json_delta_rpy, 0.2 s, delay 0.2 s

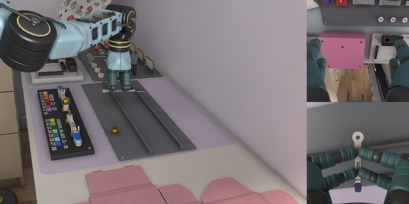R 523 -181 806, 0 0 -100, 17 99 0, 0, tips 19 -8 108, 19 8 109, -19 8 109, -19 -8 109. L 499 247 1023, 0 0 -100, 0 -100 0, 112, tips 19 66 131, 19 -66 131, -19 -66 131, -19 66 131. Base. Camera 243 -1046 1216, 38 82 -43, 92 -38 8

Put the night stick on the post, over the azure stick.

{"right": {"position": {"x": -45.3, "y": -41.2, "z": 1.5}, "rotation": {"roll": 0.3, "pitch": 0.2, "yaw": -23.0}}, "left": {"position": {"x": -0.1, "y": -0.5, "z": 0.1}}}
